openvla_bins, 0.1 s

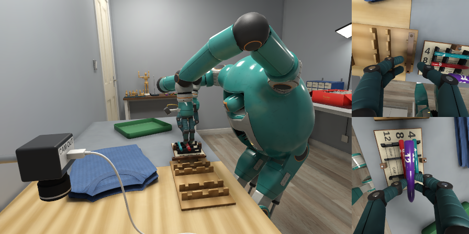R 46 53 999, -16 98 11, -99 -15 -8, 11, tips 0 -14 145, 12 14 147, -12 14 147. L 43 85 841, 5 98 17, -17 -16 97, 27, tips 0 22 146, 12 -21 147, -12 -21 147. Base. Camera 365, -4 -98 -21

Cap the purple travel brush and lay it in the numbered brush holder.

136 135 126 133 124 129 0 128 128 128 128 128 128 128 128 128 130 136 129 128 129 128 54 128 128 128 128 128 128 128 128 128 128 128 128
